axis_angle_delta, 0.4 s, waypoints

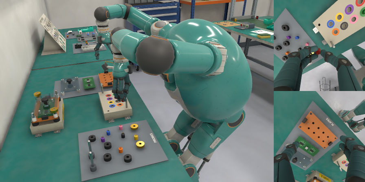R 389 -292 940, 0 0 -100, -71 71 0, 110, tips 0 -64 146, 12 63 147, -12 63 147. L 386 118 916, 4 6 -100, -64 -77 -7, 4, tips 0 11 145, 12 -11 146, -12 -10 146. Base. Camera 520 891 1347, -21 -86 -46, -96 26 -5

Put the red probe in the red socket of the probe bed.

right position: 0.0 0.0 0.0; rotation: 0.98 -0.19 0.01 0.1; gripper: 11.0; thumb: 0.0 0.0 0.0; index: 0.0 0.0 0.0; middle: 0.0 0.0 0.0
left position: 3.3 -14.6 -1.5; rotation: -0.93 -0.38 0.01 0.8; gripper: 0.0; thumb: 0.0 -0.4 -0.2; index: 0.0 0.2 -0.1; middle: 0.0 0.2 -0.1
